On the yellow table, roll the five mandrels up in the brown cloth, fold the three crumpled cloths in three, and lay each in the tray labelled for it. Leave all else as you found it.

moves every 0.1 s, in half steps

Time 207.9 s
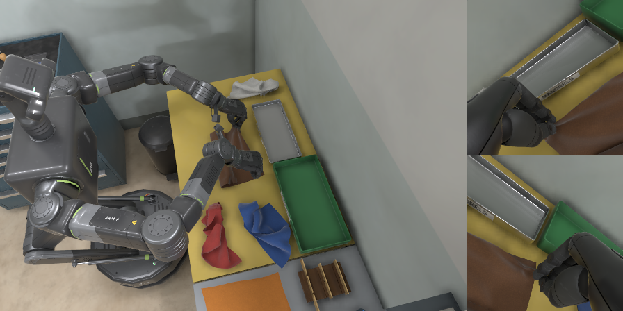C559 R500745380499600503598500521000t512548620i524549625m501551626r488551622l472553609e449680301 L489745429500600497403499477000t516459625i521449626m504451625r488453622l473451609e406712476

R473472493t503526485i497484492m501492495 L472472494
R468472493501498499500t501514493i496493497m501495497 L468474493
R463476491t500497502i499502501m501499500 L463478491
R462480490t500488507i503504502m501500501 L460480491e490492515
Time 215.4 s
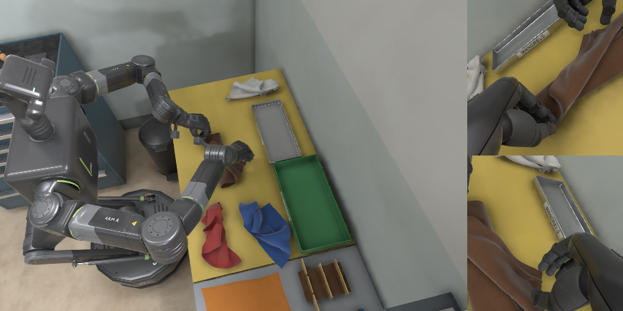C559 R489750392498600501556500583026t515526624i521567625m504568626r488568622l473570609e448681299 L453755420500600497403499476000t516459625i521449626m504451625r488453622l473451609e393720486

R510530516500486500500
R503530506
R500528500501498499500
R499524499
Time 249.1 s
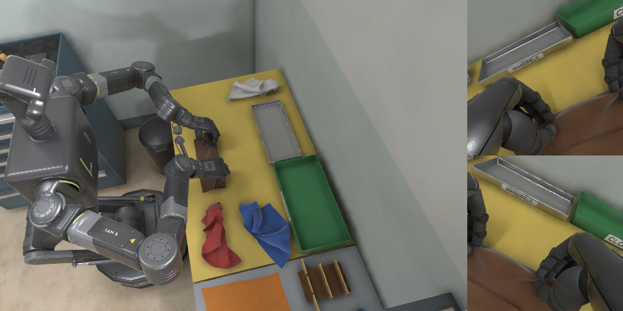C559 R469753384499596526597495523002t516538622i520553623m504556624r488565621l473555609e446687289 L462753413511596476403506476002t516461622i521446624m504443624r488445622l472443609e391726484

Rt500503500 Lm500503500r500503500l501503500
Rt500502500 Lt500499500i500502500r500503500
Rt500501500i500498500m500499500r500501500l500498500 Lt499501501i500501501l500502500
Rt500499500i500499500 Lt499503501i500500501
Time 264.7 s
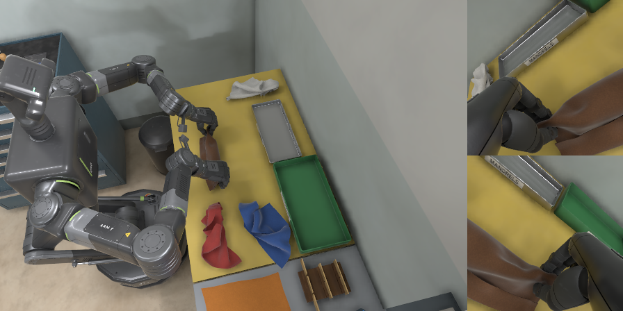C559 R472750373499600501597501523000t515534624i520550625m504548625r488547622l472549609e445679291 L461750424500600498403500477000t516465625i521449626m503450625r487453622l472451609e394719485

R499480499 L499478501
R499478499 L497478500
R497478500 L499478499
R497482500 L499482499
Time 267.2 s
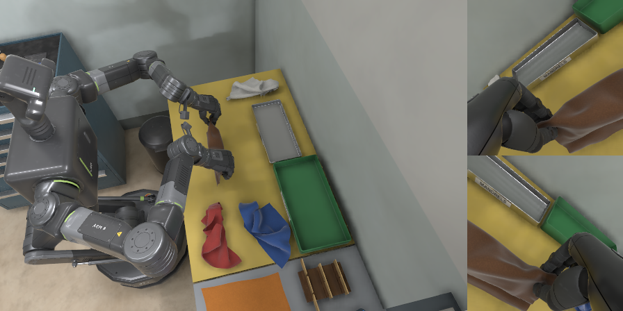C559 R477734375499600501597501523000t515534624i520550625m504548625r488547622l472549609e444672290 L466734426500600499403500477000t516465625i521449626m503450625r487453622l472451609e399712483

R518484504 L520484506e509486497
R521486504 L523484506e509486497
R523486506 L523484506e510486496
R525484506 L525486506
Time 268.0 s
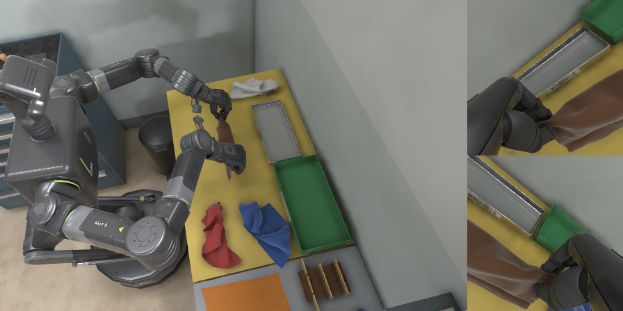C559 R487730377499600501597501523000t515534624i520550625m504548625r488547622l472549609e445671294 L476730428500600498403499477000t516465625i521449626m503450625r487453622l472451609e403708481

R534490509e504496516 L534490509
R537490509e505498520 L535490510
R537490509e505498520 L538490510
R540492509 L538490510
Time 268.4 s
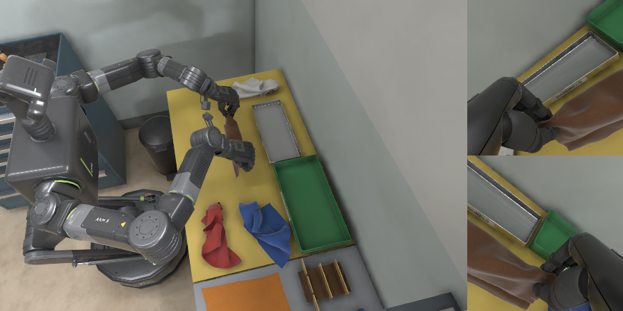C559 R495729379499600501597501523000t515534624i520550625m504548625r488547622l472549609e446671297 L484729430500600498403499478000t516465625i521449626m503450625r487453622l472451609e406706478

R537494509 L538494510
R535494507 L535492510
R531494509 L532494507
R528494506 L527494507
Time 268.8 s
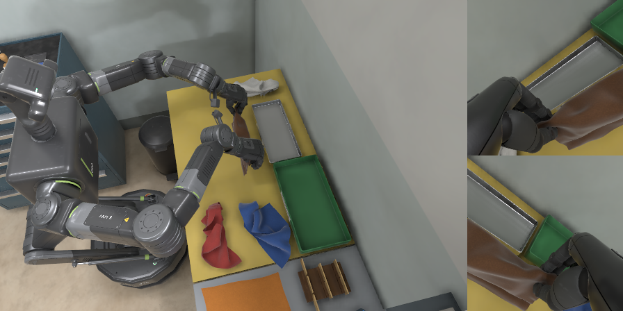C559 R501729380499600501597501523000t515534624i520550625m504548625r488547622l472549609e447671301 L490728432500600499403499477000t516465625i521449626m503450625r487453622l472451609e409705476

R525496506 L525496506
R521496504 L520496506
R516496504 L517496506
hold
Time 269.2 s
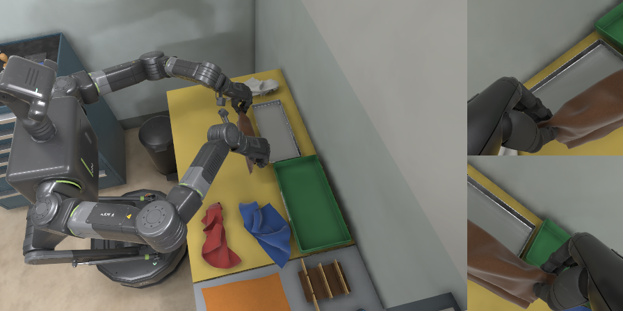C559 R506728382499600501597501523000t515534624i520550625m504548625r488547622l472549609e448672303 L495728433500600498403499477000t516465625i521449626m503450625r487453622l472451609e410704473

R503496500 L503496500
hold
hold
hold
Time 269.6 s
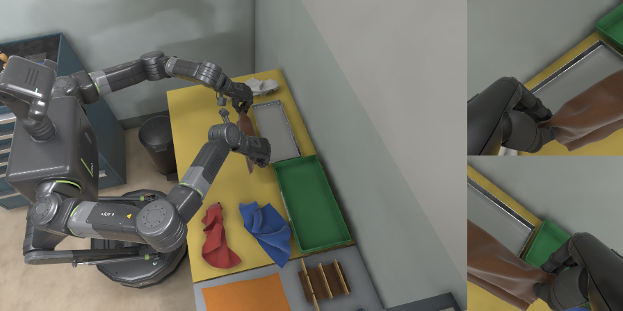C559 R507728382499600501597501523000t515534624i520550625m504548625r488547622l472549609e448672304 L496728433500600499403500477000t516465625i521449626m503450625r487453622l472451609e411704473

hold
hold
hold
hold
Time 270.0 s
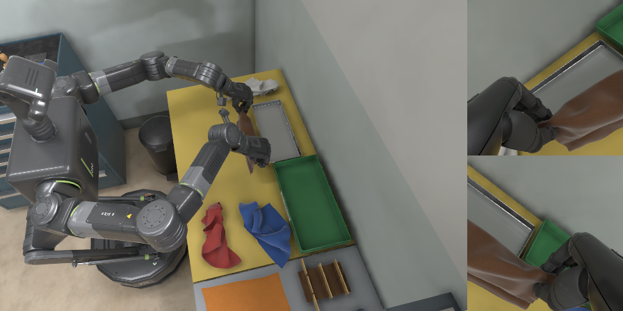C559 R507728382499600501597501523000t515534624i520550625m504548625r488547622l472549609e448672304 L496728433500600499403500477000t516465625i521449626m503450625r487453622l472451609e411704473

hold
hold
hold
B503501500
B511506500
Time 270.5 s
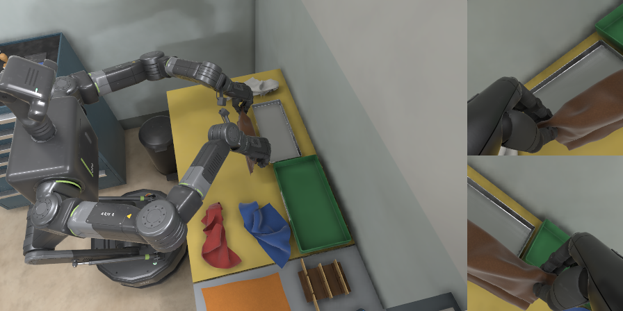C559 R507728382499600501597500523000t515534624i520550625m504548625r488547622l472549609e448672304 L496728433500600499403500477000t516465625i521449626m503450625r487453622l472451609e411704473

B524513500
B537519500
B547524500
B551526500
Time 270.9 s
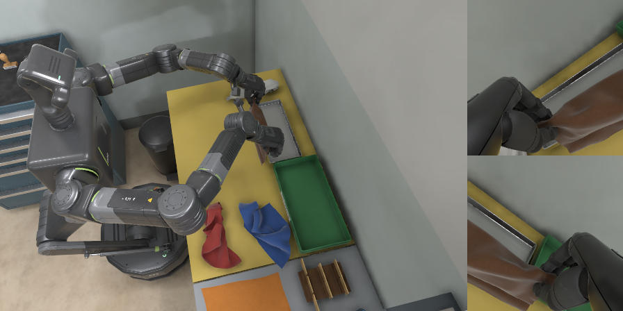C559 R521728394499600501597501523000t515534624i520550625m504548625r488547622l472549609e460673314 L510728445500600499403500477000t516465625i521449626m503450625r487453622l472451609e422704483

B549525500
B541521500
B531516500
B517509500
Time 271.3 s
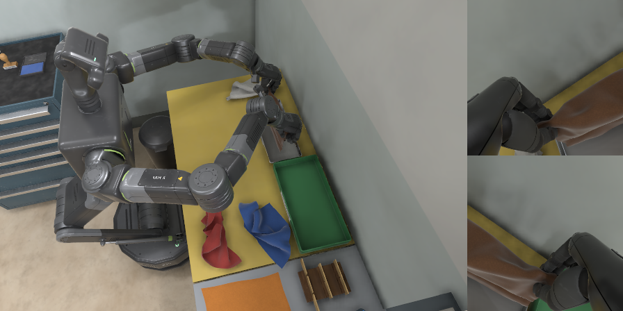C559 R535729406499600501597501523000t515534624i520550625m504548625r488547622l472549609e474672326 L523728457500600498403499477000t516465625i521449626m503450625r487453622l472451609e437704496

hold
hold
hold
hold
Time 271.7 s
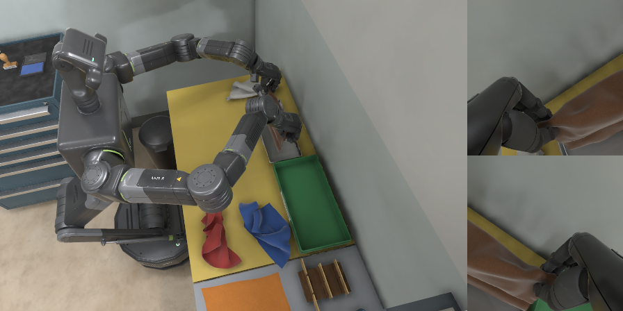C559 R534728405499600501597500523000t515534624i520550625m504548625r488547622l472549609e475672327 L523727456500600499403500477000t516465625i521449626m503450625r487453622l472451609e438704497

hold
R500500503
hold
hold
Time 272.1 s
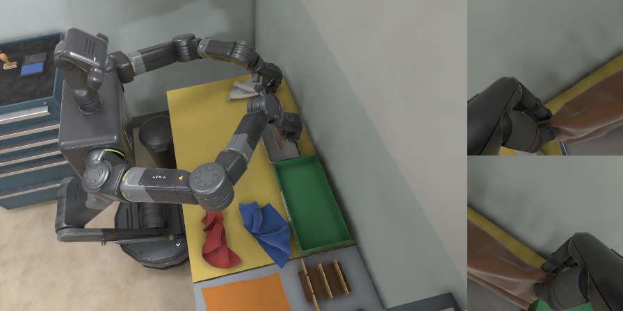C559 R534728406499600501597501523000t515534624i520550625m504548625r488547622l472549609e476672328 L523728457500600498403500477000t516465625i521449626m503450625r487453622l472451609e438704497

hold
hold
hold
hold
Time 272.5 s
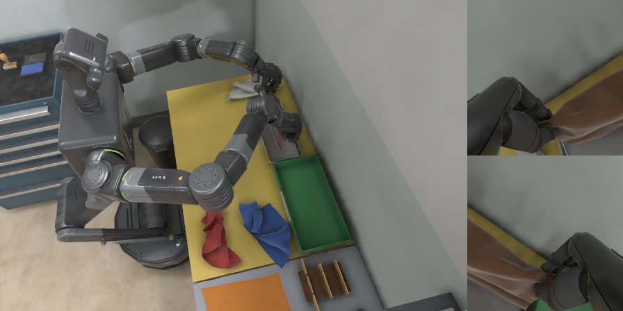C559 R534728405499600501597501523000t515534624i520550625m504548625r488547622l472549609e476672328 L523728457500600499403500477000t516465625i521449626m503450625r487453622l472451609e438704497

hold
hold
hold
hold
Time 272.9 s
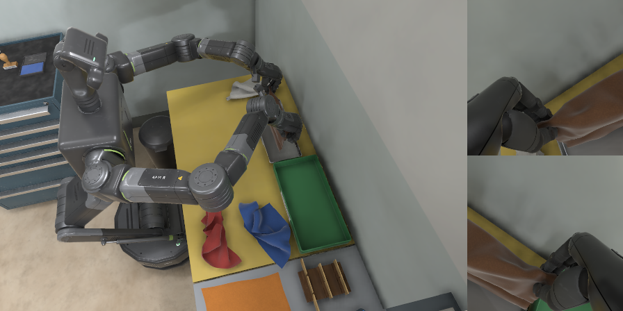C559 R534728405499600501597501523000t515534624i520550625m504548625r488547622l472549609e476672328 L523728457500600499403500477000t516465625i521449626m503450625r487453622l472451609e438704497

hold
hold
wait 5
R501496501 L501496501
R506498503 L506496503
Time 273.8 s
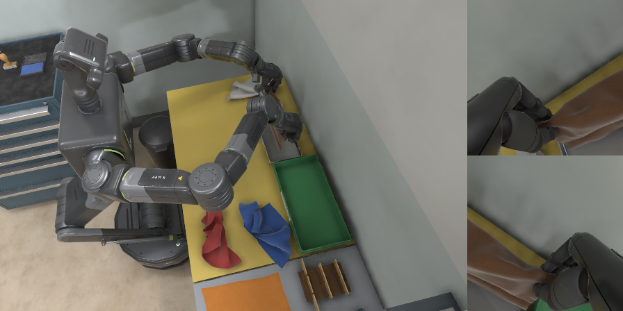C559 R535728406499600501597501523000t515534624i520550625m504548625r488547622l472549609e476672328 L524728457500600499403500477000t516465625i521449626m503450625r487453622l472451609e438704497

R510498504 L510496504
R513498504 L513498504
R514498506 L514500506
R514500506 L515500507
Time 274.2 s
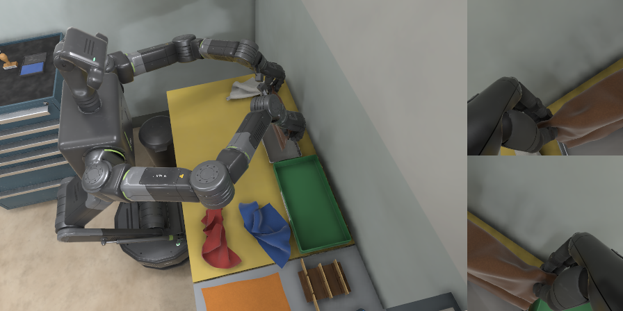C559 R538729407499600501597501523000t515534624i520550625m504548625r488547622l472549609e476673330 L527729458500600499403499477000t516465625i521449626m503450625r487453622l472451609e439704495

R517502506 L517502509
R520504506 L518502507
R520506506 L520506506
R520508506 L518508507
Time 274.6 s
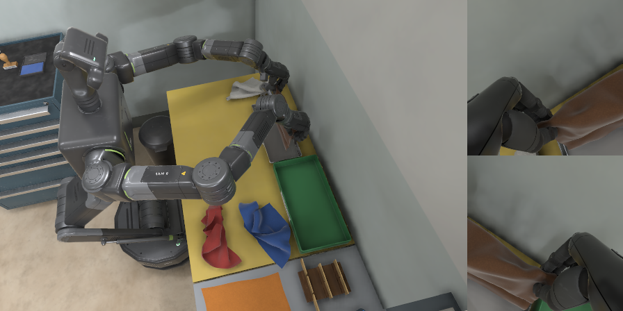C559 R541730408499600501597501523000t515534624i520550625m504548625r488547622l472549609e477675333 L530730459500600498403499477000t516465625i521449626m503450625r487453622l472451609e441704494

R517508506 L517510506
R515510507 L514510506
R513510504 L513510504
R511512503 L510512504
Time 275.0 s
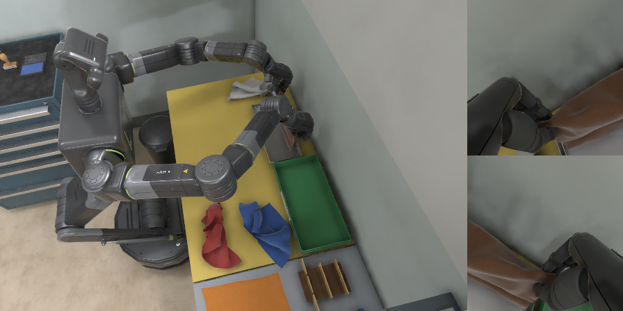C559 R545732409499600501597501523000t515534624i520550625m504548625r488547622l472549609e478677336 L534732460500600498403499477000t516465625i521449626m503450625r487453622l472451609e442704492

R508514503 L508514503
R507520501 L508518503
R506522500 L506522503
R504524499 L504524501
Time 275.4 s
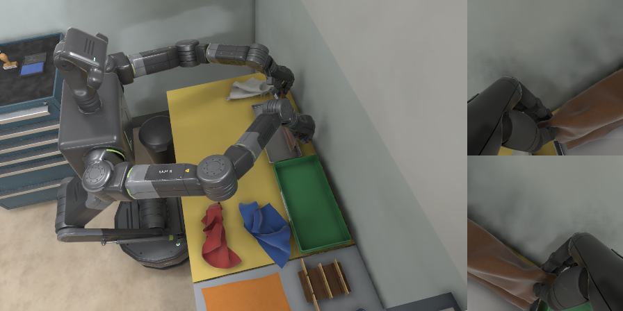C559 R547737410499600501597501523000t515534624i520550625m504548625r488547622l472549609e478679338 L536736461500600498403499477000t516465625i521449626m503450625r487453622l472451609e442706490

R501522499 L500524500
R497522500500500500500 L496520499
R490518499500500503500 L489518497500500503500
R483514497497500506500 L483514497497500506500
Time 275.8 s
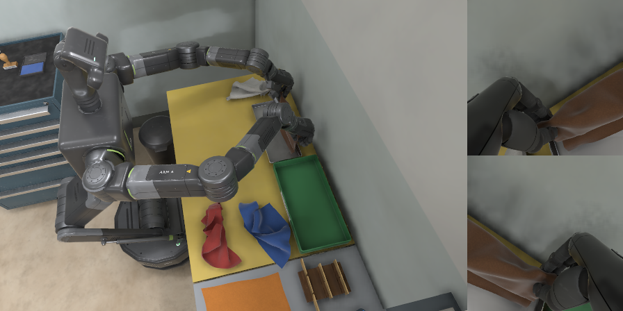C559 R546742410498600501597502523000t515534624i520550625m504548625r488547622l472549609e479682338 L535741461499600498403499477000t516465625i521449626m503450625r487453622l472451609e441708490

R477512494497500508500 L479514496497500508500
R476512493497500508500 L477512494497500508500
R476512493499500510500 L477512494499500510500
R477512494499500510500 L477512494499500510500
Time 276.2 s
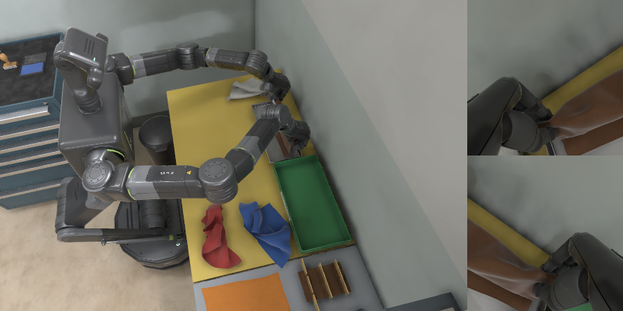C559 R542745408492600499597508523000t515534624i520550625m504548625r488547622l472549609e479682337 L531744460493600497403492477000t516465625i521449626m503450625r487453622l472451609e441710491

R479512496499500510500 L479512496497500511500
R479512496497500511500 L479512496497500511500
R479512496497500511500 L479512496497500511500
R479512496497500511500 L479512496497500511500
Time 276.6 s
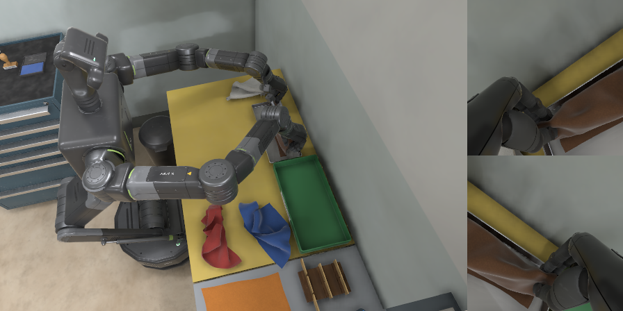C559 R538748408485599498596515522000t515534624i520550625m504548625r488547622l472549609e479683337 L527747459486599495404485478000t516465625i521449626m503450625r487453622l472451609e440711491

R479510496499500510500 L479510496497500511500
R482508493497500508500 L482508496499500510500
R483508494497500508500 L483508494499500507500e500496500
R484508496497500508500 L484506496499500507500
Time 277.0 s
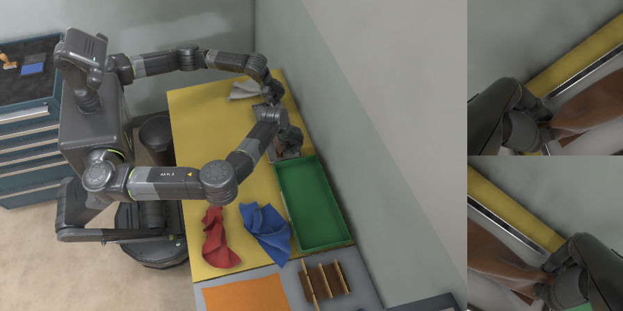C559 R535750407479598496595522522000t515534624i520550625m504548625r488547622l472549609e479684336 L524750458480598494405479478000t516465625i521449626m503450625r487453622l472451609e440711491

R486506497499500507500 L487504498499500507500
R489504497499500507500 L487504498499500507500
R489504497 L489504497497500506500
R492502497499500504500 L492502497499500504500
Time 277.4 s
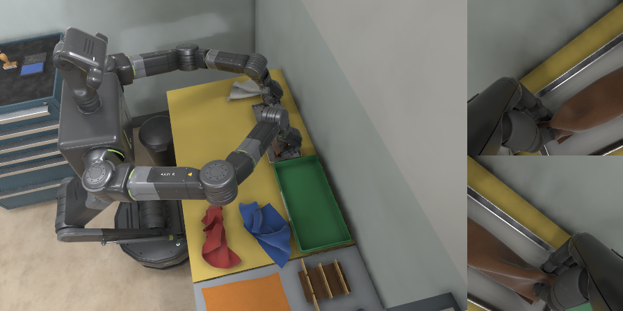C559 R533751406475597496594525522000t515534624i520550625m504548625r488547622l472549609e479685337 L522751457476597493406475478000t516465625i521449626m503450625r487453622l472451609e440711491

R493502499 L494500500
hold
R497498500
hold
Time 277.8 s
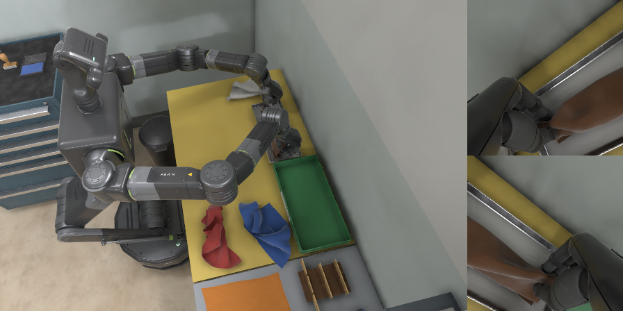C559 R532752406474596495594526522000t515534624i520550625m504548625r488547622l472549609e479685337 L521751457475597493406474478000t516465625i521449626m503450625r487453622l472451609e440711491

hold
hold
R499492499501500499500 L497492500499500499500
R499486499501500496500 L497486500500500497500
R497480500501500493500 L497482500501500493500
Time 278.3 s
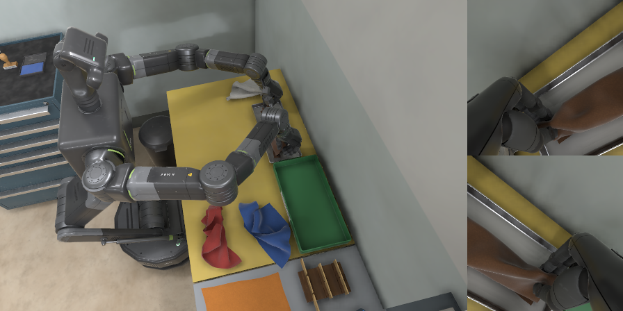C559 R533751406475597496594525522000t515534624i520550625m504548625r488547622l472549609e479685336 L521751457476597492406474478000t516465625i521449626m503450625r487453622l472451609e440711491

R497478500501500493500 L497478500503500492500
R499476499503500492500 L500476500501500490500
R501472499503500489500 L500472500501500490500
R501470499503500486500 L503468500503500486500
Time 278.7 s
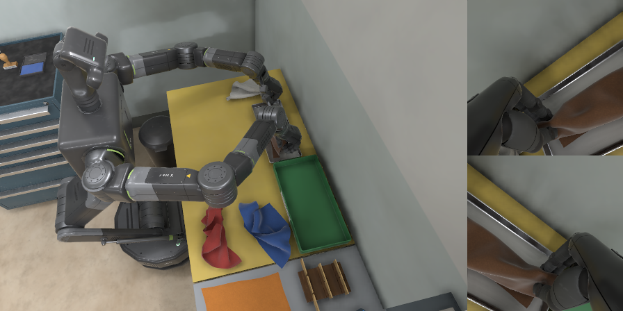C559 R533748406480598497595520522000t515534624i520550625m504548625r488547622l472549609e478682334 L522747457481598494405480478000t516465625i521449626m503450625r487453622l472451609e439710493

R503468500503500486500 L501468501504500484500
R503468500504500484500 L503468503503500483500
R504468501504500482500 L504470501504500482500
R507470501506500480500 L507470501504500482500
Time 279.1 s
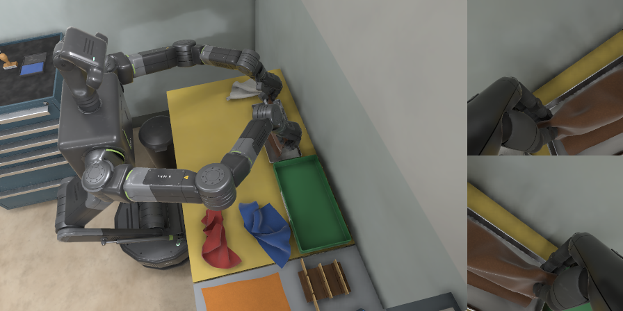C559 R534742406491600499597509523000t515534624i520550625m504548625r488547622l472549609e478679331 L523741458492600496403492477000t516465625i521449626m503450625r487453622l472451609e438710496

R508468503506500480500 L508470503506500480500
R511468503504500479500 L511468503504500479500
R513470502504500479500 L511470503504500479500
R514474503506500477500 L514474503504500479500
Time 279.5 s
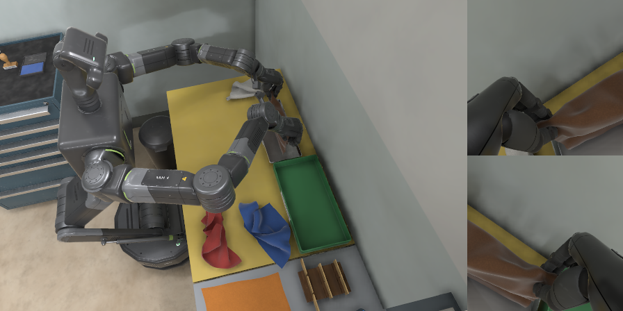C559 R537736407505600502597495523000t515534624i520550625m504548625r488547622l472549609e477677329 L526736458506600500403506477000t516465625i521449626m503450625r487453622l472451609e436710498

R516476504506500477500 L516476504506500477500
R516480504506500477500 L516480504506500477500
R517484503506500477500 L517484506506500477500
R518490504506500477500 L517490506506500477500
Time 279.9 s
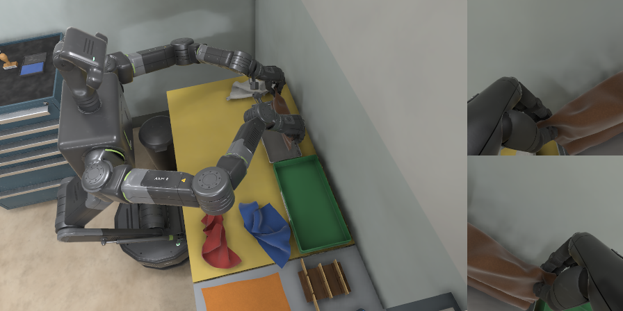C559 R541733408520598506595479522000t515535624i520551625m504549625r488547622l472549609e477677327 L530733460520598503405520478000t516465625i521449626m503450625r487453622l472451609e435711499

R518492504504500479500 L518492504506500477500
R518494504504500479500 L518494504504500479500e494508506
R518494504506500477500e503512503 L520496506504500479500
R520496503507500479500e503512503 L520496506504500479500
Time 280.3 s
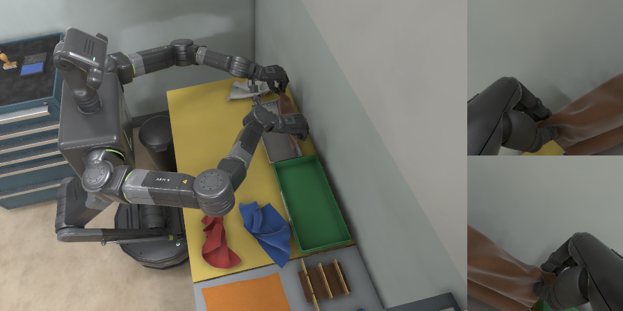C559 R546732409533594509591466521000t515535624i520551626m504549625r488547622l472549609e477680327 L535732461534594506409534479000t516464625i521449626m503450625r487453622l472451609e434712500

R521494504507500479500 L520496506504500479500
R518498504504500482500m500494497 L518496504506500480500
R518498504504500482500 L517496506504500482500
R516498504504500484500 L514496503504500484500
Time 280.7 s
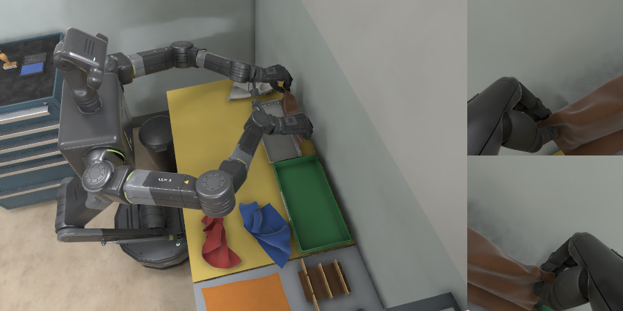C559 R550732410545589512586454520000t515535624i520551626m504548625r488547622l472549609e477682328 L539731462546589509414547480000t516464625i521449626m503450625r487453622l472451609e433715500

R513496502503500486500 L513498504503500486500
R508496503501500490500 L510496501503500489500
R507498501503500492500 L507498501503500492500
hold
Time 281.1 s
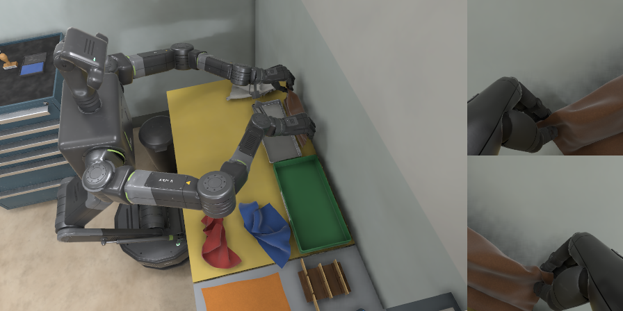C559 R553732411551585514583447519000t515535624i520551626m504547625r488547622l472549609e478685328 L542731462552585511417553481000t516464625i521449626m503450625r487453622l472451609e433717499

L500498500
R499496499
R499496499
hold
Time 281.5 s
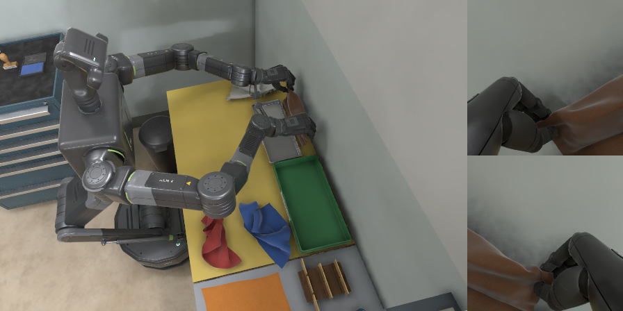C559 R554732411552584515582446519000t515535624i520551626m504547625r488547622l472549609e478685328 L542731462553584511418554481000t516464625i521449626m503450625r487453622l472451609e433717499

hold
hold
hold
hold
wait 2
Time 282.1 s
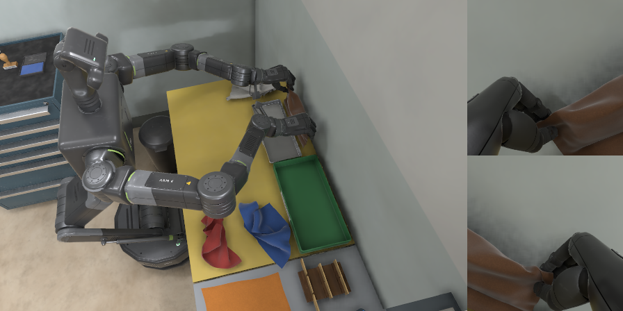C559 R554732411552584515582446519000t515535624i520551626m504547625r488547622l472549609e478685328 L542732462553584511418554481000t516464625i521449626m503450625r487453622l472451609e433717499

R500498500499500499500 L501498501499500499500
R503502500 L503502503
R506504500 L504504501
R504506501 L504506501
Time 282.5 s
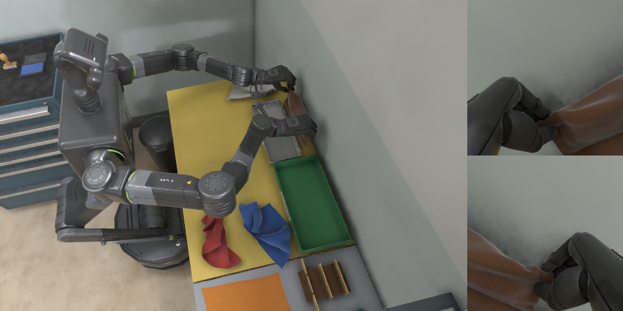C559 R555732411552584514582446519000t515535624i520551626m504547625r488547622l472549609e478686329 L543732463553584511418554481000t516464625i521449626m503450625r487453622l472451609e433718499

R503508500 L503508500
R500512500 L500510500
R499514499 L497514500
R497516500499502501500 L497516500500500500500
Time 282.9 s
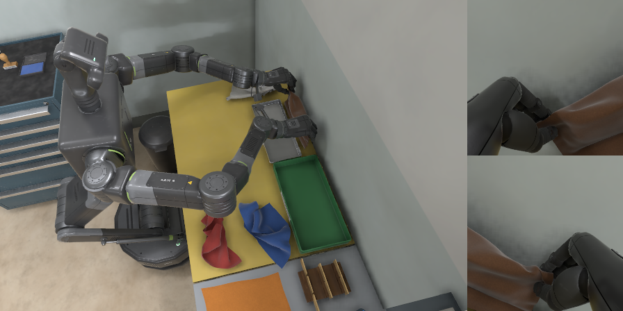C559 R555735412552584514582446519000t515535624i520551626m504547625r488547622l472549609e478687330 L544735463553584511418554481000t516464625i521449626m503450625r487453622l472451609e433719498

R496516499 L496518501500500503500
R494514497497500506500 L494514500497500506500
R487510496497500511500 L487510498497500511500
R482506493497500517500 L480506494496500516500
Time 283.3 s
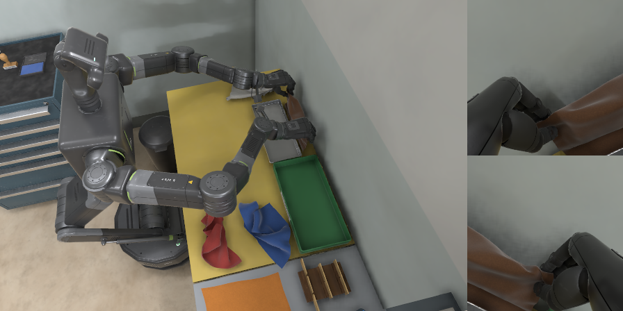C559 R554739411549586512584450520000t515535624i520551626m504547625r488547622l472549609e478688330 L543739463550586510416551480000t516464625i521449626m503450625r487453622l472451609e433720498

R477506494496500518500 L477504494496500518500e506482503
R477506494496500518500 L477506494496500518500
R479506496496500518500 L479506496496500518500
R479508496496500518500 L479508496496500518500
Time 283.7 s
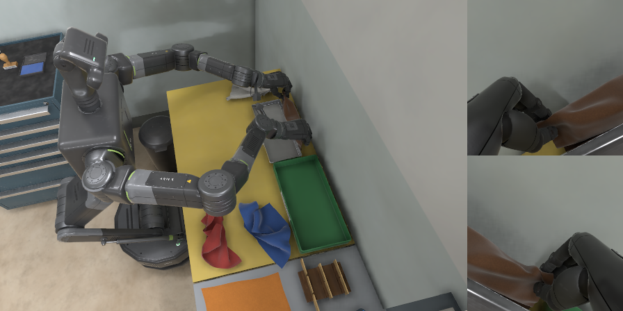C559 R550741410538592510590461521000t515535624i520551626m504547624r488547622l472549609e478685330 L539741462539592507411540479000t516464625i521449626m503450625r487453622l472451609e433717499

R480508494496500518500 L480508497496500518500
R480508494496500518500 L480508494496500518500
R483508494496500518500 L482508496496500518500
R482510496496500518500 L482510496496500518500
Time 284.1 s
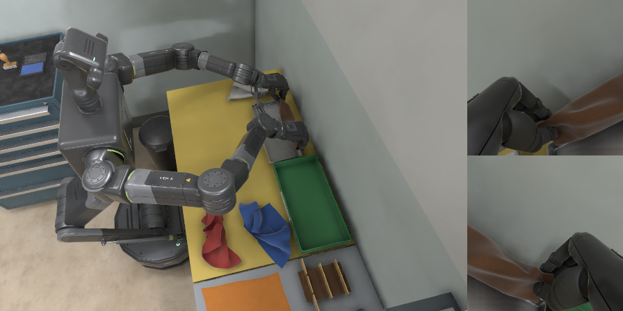C559 R546743409527596507594472522000t515535624i520551626m504547624r488547622l472549609e478683330 L535743461528596505407528478000t516464625i521449626m503450625r487453622l472451609e434716498

R482512496496500516500 L482512496497500517500
R482512496496500516500 L483512494496500516500
R483512494496500516500 L483510494496500516500
R483512494496500518500 L483510497494500517500
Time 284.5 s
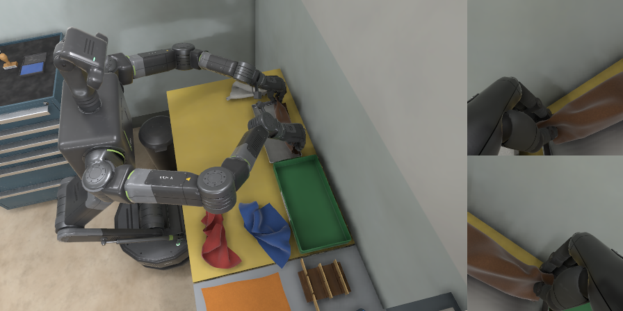C559 R543747408515599504596485522000t515535624i520551626m504547624r488547622l472549609e478683331 L531746460516599502404515477000t516465625i521449626m503450625r487453622l472451609e435715498

R482512496496500518500 L483512497496500518500
R482512496496500518500 L483512497496500518500
R482512496496500516500 L482512496497500517500
R483510497496500516500 L482510496496500516500m501506497
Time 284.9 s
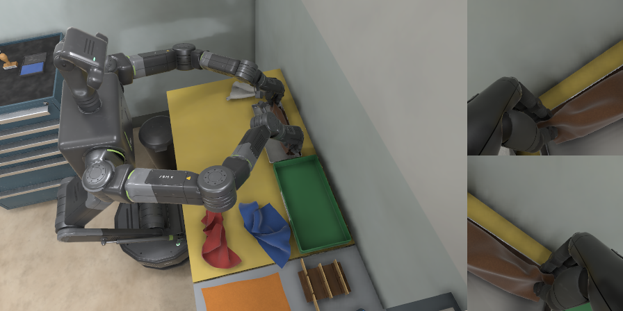C559 R540749408504600502597495522000t515535624i520551626m504547624r488547622l472549609e478683332 L528749459505600499403505477000t516465625i521449626m503450625r487453622l472451609e436715496

R483510497496500516500 L482510496496500516500
R483508497497500517500 L484508496496500516500
R484508496496500516500 L484506496496500516500
R484504496497500514500 L486504497497500514500
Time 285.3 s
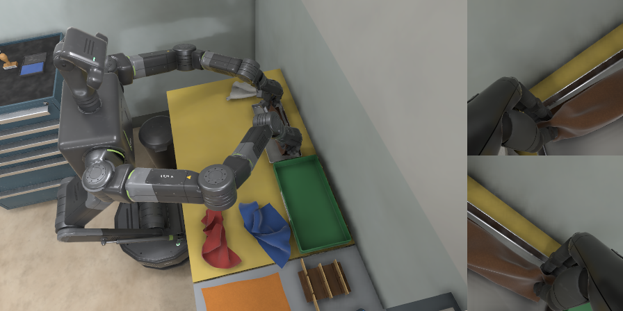C559 R536752407493600499597507522000t515535624i520551626m504547624r488547622l472549609e478684333 L525751458494600496403493477000t516465625i521449626m504450625r487453622l472451609e436715495

R484504496497500511500 L486504497497500511500
R487502496497500508500 L487504496499500510500e503492497
R490502496499500507500 L489502497499500507500
R492500497 L490500499500500506500
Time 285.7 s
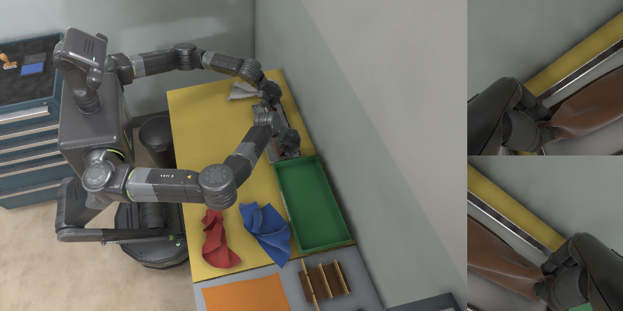C559 R534753406487599498597513522000t515535624i520551626m504547624r488547622l472549609e478684333 L523753457488599495403487477000t516465625i521449626m504450625r487453622l472451609e437714495

R493500499500500503500
R497498500499500501500 L497498500499500501500
hold
hold
